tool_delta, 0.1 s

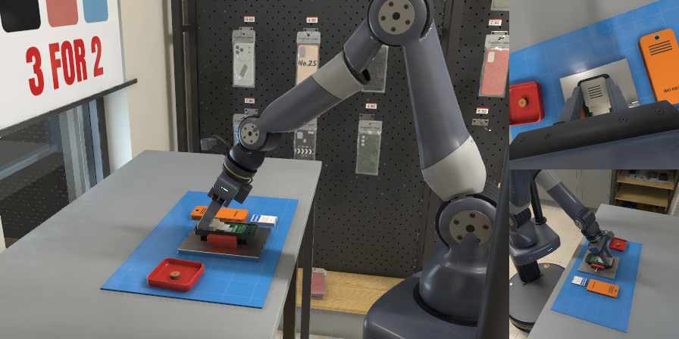R -98 460 1023, -49 87 10, 20 0 98, 39. Camera 518, 0 32 95, 100 0 0

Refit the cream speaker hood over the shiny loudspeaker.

R502500497500500500511
